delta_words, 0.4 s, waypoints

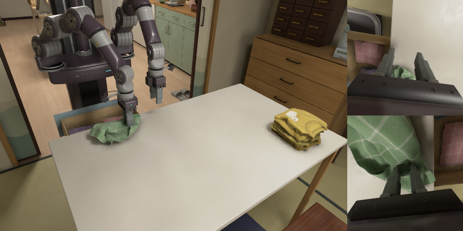R -179 619 864, 2 100 -5, -53 6 85, 24. L -61 549 962, 0 100 -1, 54 -1 -84, 46. Base. Camera 1420, 2 56 83, 100 -4 0

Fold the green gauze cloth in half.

R down 3 open 10 L right 0 B500500500
